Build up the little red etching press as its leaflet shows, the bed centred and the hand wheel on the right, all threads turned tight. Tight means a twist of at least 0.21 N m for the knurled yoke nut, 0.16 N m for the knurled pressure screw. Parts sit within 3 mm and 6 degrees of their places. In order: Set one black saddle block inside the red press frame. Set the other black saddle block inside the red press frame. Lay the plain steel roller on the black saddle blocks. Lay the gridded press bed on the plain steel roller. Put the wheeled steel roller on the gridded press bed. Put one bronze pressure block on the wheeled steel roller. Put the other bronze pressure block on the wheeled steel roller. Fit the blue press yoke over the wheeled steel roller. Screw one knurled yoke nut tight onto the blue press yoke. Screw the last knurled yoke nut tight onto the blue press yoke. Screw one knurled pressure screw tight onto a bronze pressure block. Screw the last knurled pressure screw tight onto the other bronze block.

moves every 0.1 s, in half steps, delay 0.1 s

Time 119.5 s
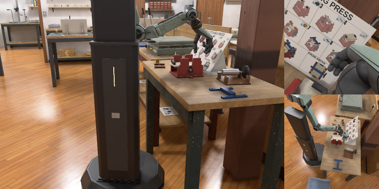C519 R599560668488599507595509531056t520519649i531594650m508594650r486548580e500534652

R557426469492452512500
R562432467491448511500
R559436467489444509500
R557438469488442508500
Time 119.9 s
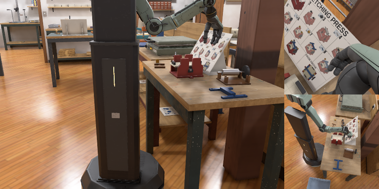C519 R612545660480598493574520564056t520519649i531594650m508594650r486548580e526521648

R559438467487440506500
R560438466486440502500
R563438463483440496500
R564436460480440489500
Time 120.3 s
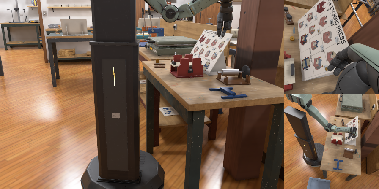C519 R626532652486596474538530588056t520519649i531594650m508594650r486548580e548501645

R561440463481444485500
R549456471486458493500
R536472477491472505500
R533478480492476509500
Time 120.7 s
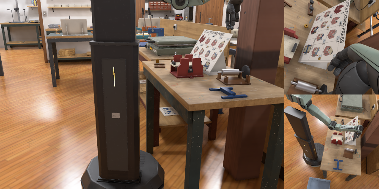C519 R637522644500592462509538592056t520519649i531594650m508594650r486548580e559485645

R532482482494478508500
R528496484495480504500
R524512485494482500500
R515514490496490498500
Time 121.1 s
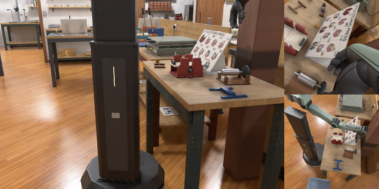C519 R644521640502591458492542590056t520519649i531594650m508594650r486548580e565470644

R506504498
hold
hold
hold
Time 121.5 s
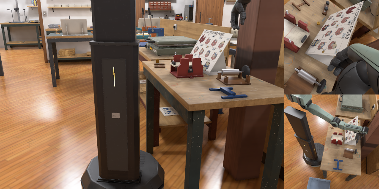C519 R645522640503591458492543590056t520519649i531594650m508594650r486548580e566469644

R500504500
R500512500e499514498
R500522500e499526498
R500532500e499534498
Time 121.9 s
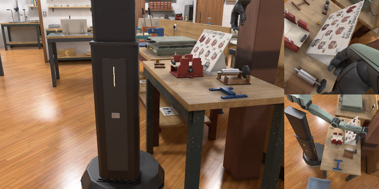C519 R645525640503591458492542590056t520519649i531594650m508594650r486548580e566472644

R500538500e499540498
R499546498e499546498
R500554500e499548498
R498554501e497548500
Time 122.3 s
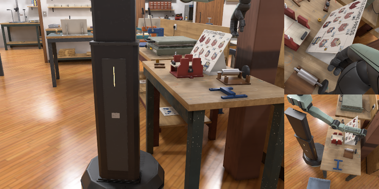C519 R645535639503591458492542590056t520519649i531594650m508594650r486548580e566481644

R498546501e497544500
R500538500e500540500
R500538500e500542500
R500544500e499546498
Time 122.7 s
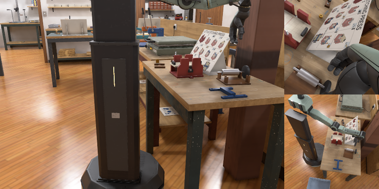C519 R645545640503590458492543590056t520519649i531594650m508594650r486548580e566491644

R500546500e499546498
R500544500e499546498
R500542500e499544498
R497542500e499544498
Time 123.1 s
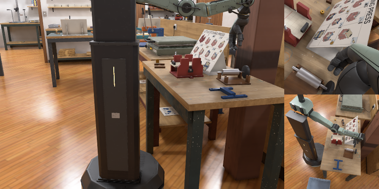C519 R645555640503591458492543590056t520519649i531594650m508594650r486548580e566501644

R497538500e499540498
R500536500e500536500
R500538500e500538500
R500540500e500540500
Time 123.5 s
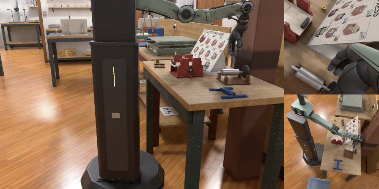C519 R645564640503591458492543590056t520519649i531594650m508594650r486548580e565509644

R500538500e500542500
R500540500e500544500
R500542500e500544500
R500546500e500546500
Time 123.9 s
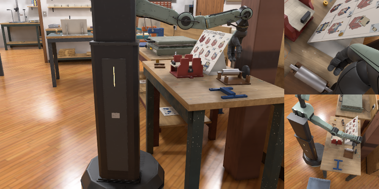C519 R645573640503591458492543590056t520519649i531594650m508594650r486548580e566519644

R500542500e500546500
R498536501e500544500
R500526500e500536500
R500516500
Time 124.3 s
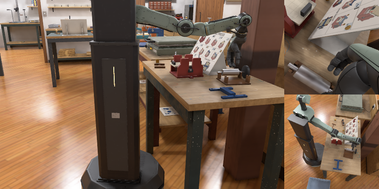C519 R645581640503591458492543590056t520519649i531594650m508594650r486548580e566528644

hold
hold
hold
hold
R499512496
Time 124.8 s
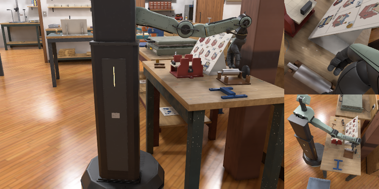C519 R645582640503591458492543590056t520519649i531594650m508594650r486548580e566528644

R499524490502498499500
R501534486
R501538483
R501536486500498500500
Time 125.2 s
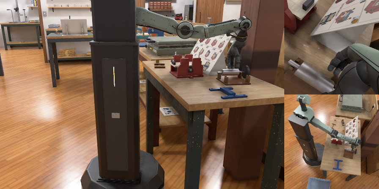C519 R645588637504591458491542590056t520519649i531594650m508594650r486548580e565529642

R502528490
R500514494
hold
hold
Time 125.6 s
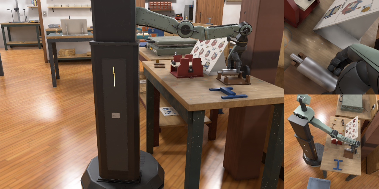C519 R645592635504591458490542590056t520519649i531594650m508594650r486548580e565529642

hold
Rt500503500i500498500m500498500
Rt500507500i500495500m500495500
Rm500495500
Rt500505500i500495500m500495500
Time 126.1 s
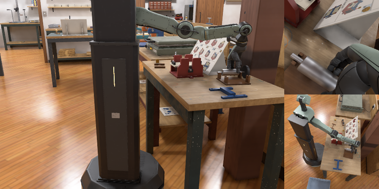C519 R645592635504591458490542590048t520523649i531591650m508590650r486548580e565529642

Rt500504500i500496500m500495500
Rt500504500i500496500m500495500
Rt500505500i500496500m500495500
Rt500500499i500496500m500495500
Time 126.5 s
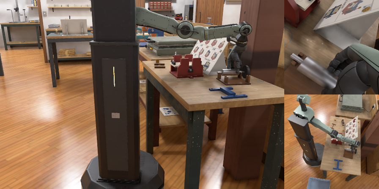C519 R645592635504591458490542590038t520528649i531585650m508584650r486548580e565529642

Ri500496501m500499500
Rt500507499i499498500m500497499
Rt501521496i499493498m500492497r500500497
Rt503532491i498488496m499486495r500500496
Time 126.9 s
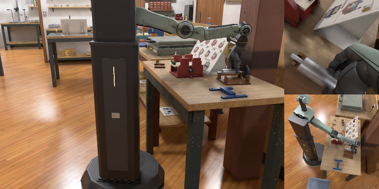C519 R645593635504591458490542590035t520528649i531583650m508583650r486548580e565529642

Rt503535488i498485495m499483493
Ri498484495r500500496
hold
Rm499483494r500500497
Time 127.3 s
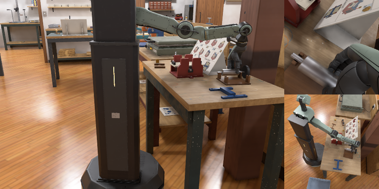C519 R645593635504591458490542590032t520531648i530582649m508582650r486548574e565529642

Rr500501497
hold
R501492502r500501497
R501480502e500484500
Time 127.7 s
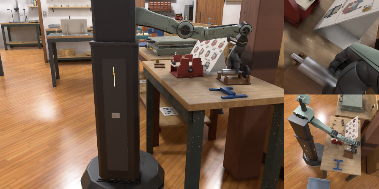C519 R645592635504591458490542590032t520531648i530582649m508582650r486549571e565529642

R500464503t503533489r500501497e498472501
R498446501e500462500
R496432501t503532489i498482495m499481492r500502499e500460500
R498438501e500460500
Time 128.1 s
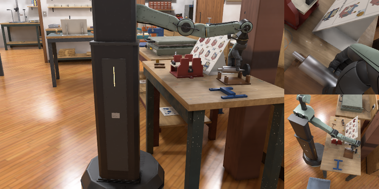C519 R645586635504591458490542590033t520532648i530584650m508584651r486550568e565522642

R501452502e500462500
R498462501e500466500
R498458501e498464501
R497454500e500462500
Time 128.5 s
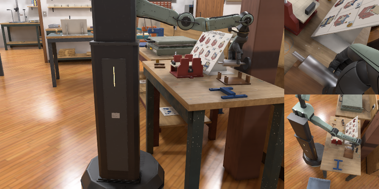C519 R645577635504591458490542590033t520532648i530584650m508583650r486552568e565514642

R497454500e500464500
R498456501e500466500
R498460501e498468501
R498458501e498466501
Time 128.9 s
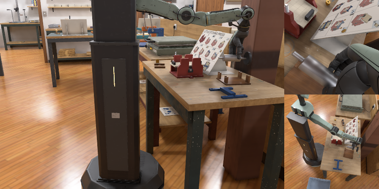C519 R645569635504591458490542590033t520532648i530584650m508583650r486552568e565506642

R498454501e498464501
R497456503e500464500
R497456503e498464501
R498458501e498464501
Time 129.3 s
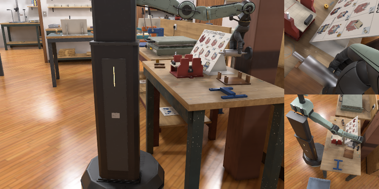C519 R645561635504591458490542590033t520532648i530584650m508583650r486552568e565498642

R498458501e500466500
R497460500e498468501
R497466500e498468501
R497478500e498476501
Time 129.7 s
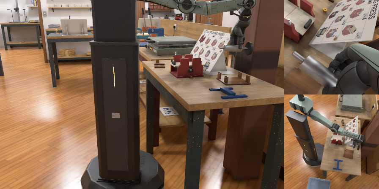C519 R645554635504591458490542590033t520532648i530584650m508583650r486552568e565491642

R497488503e500490500
hold
hold
hold
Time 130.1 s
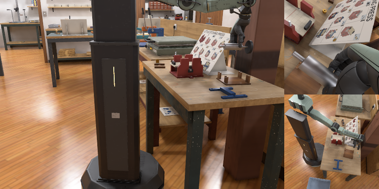C519 R645553635504591458490542590033t520532648i530584650m508583650r486552568e565490642

R486486505502504499500
R471484509503510497500
R458484513504516499500
R452482515506518500500
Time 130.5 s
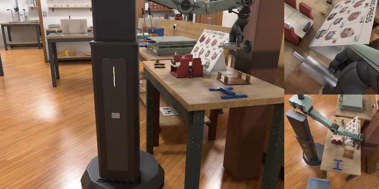C519 R642552637503591459495541591033t520532648i530584650m508583650r486552568e561501642

R452482515506520498500
R458484513506520492500
R465484509505518485500t502531490m499480492r500500499
R470486508504518480500
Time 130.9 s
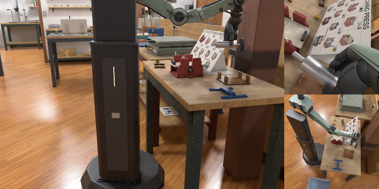C519 R632550640501593463510536593033t520532648i530584650m508583650r486552568e552516642

R465486509507520481500
R454482514511526482500
R444480517514532485500
R432478519518536487500
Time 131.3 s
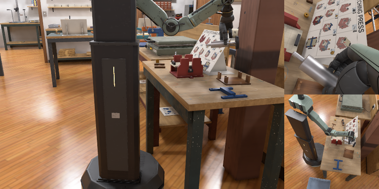C519 R624549642509595469532527591033t519532649i530583650m507583650r486552567e539530642

R425476520521540490500
R419476523523544493500
R415476524523546496500
R413478525521546497500
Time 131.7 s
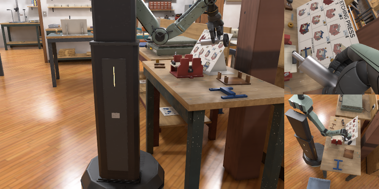C519 R608546648508598482560510579033t520531649i530583650m507583650r486552567e523543643

R413484525518546500500
R415496527513546502500
R416510528510544505500
R426532525507542508500
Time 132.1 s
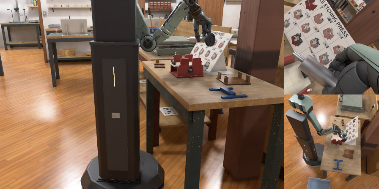C519 R589545654503600492584501554033t519531649i530582650m507582650r486552567e505552647

R439552518504540507500t502533489i499484496
R457564514503534503500
R473566508502530496500
R487554503500522494500
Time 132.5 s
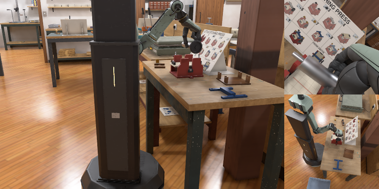C519 R577558658499600496596503528033t519531649i531582650m507582650r486552567e483557652

R494538500499512496500
R499518498
R500502500
hold
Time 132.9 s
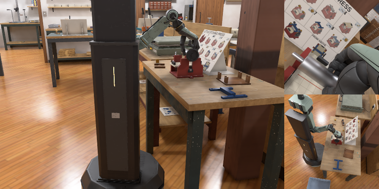C519 R576567658501600496598500520033t519531649i531582650m507582650r486552567e476558652

hold
R497492500
hold
hold
R497492500
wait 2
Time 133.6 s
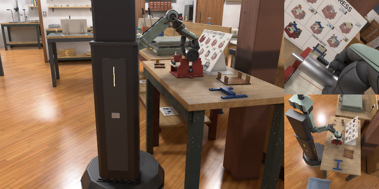C519 R576567658501600495598500520033t519531649i531582650m507582650r486552567e476558652

R499492496
R500496494502498499500
R499506496
R499518498
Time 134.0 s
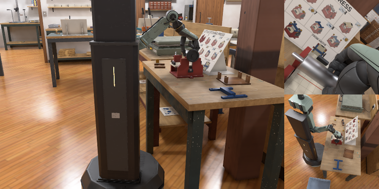C519 R576569657501600496598500521033t519531649i531582650m507582650r486552567e475558652

R499528498
R498530501
R497524500
R497512500
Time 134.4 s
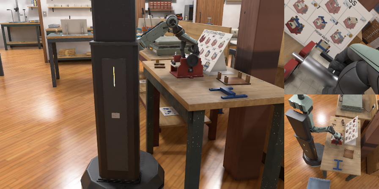C519 R576576658501600496598500521033t519531649i531582650m507582650r486552567e470558653

R499502498
hold
hold
hold
hold
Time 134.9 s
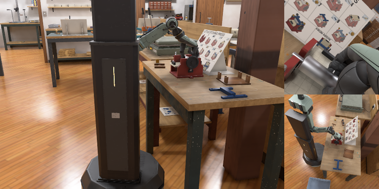C519 R576578657501600496598500521033t519531649i531582650m507582650r486552567e469558653

hold
R498496501500498500500
R500500500
R500502500
R499500498
R497502500500498500500
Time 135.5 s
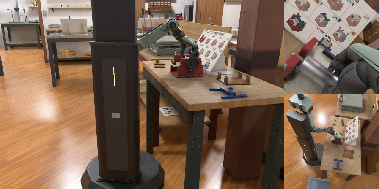C519 R576579658501600496598500522033t519531649i531582650m507582650r486552567e469558653

R497502500t501533489
hold
R498492501
hold
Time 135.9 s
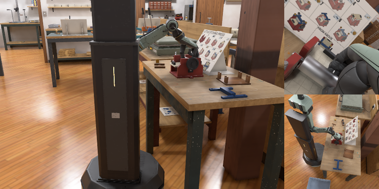C519 R576580657501600497597500523032t519531649i531582650m507582650r486552567e469558653

hold
hold
hold
hold
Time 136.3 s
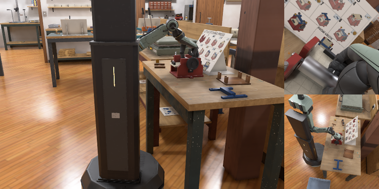C519 R576580658501600497597500523033t519531649i531582650m507582650r486552567e469558653

R499498498t500519495i499491498m500489496
Rt500502500i500499500m500499500
Rt500499500i500501500m500501500
R500494500
R500478500t500500499i500501500m500500499
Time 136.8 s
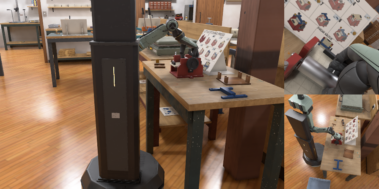C519 R576579657501600497597500523037t519528649i531584650m507584651r486552567e469558653

R500458500i500501500m500501500
R497434500t500497500i500504500m500504500
R500416500t500492500i500508500m500507500r500498505
R500408500r500496508
